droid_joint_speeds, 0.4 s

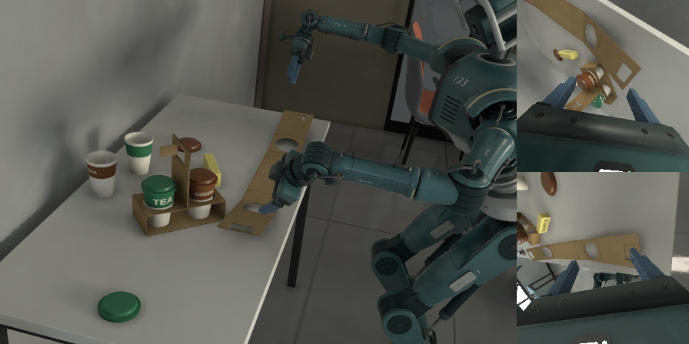R joints 84 62 -78 56 -65 86 5, 550 -442 181, 19 49 -85, -14 -84 -52, 92. L joints 75 66 -71 76 115 -62 2, 579 367 184, 43 -54 -72, 13 83 -54, 92. Torso joints 336. Base. Camera 579 1605 900, 2 -88 -48, -99 -7 9

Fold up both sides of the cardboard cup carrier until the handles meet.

[-0.27, 0.03, -0.08, 0.03, 0.11, -0.34, -0.16, 0.16, -0.15, -0.06, -0.10, -0.09, 0.08, 0.21, -0.19, 0.16, -0.001, 0.000, 0.000, 0.000]
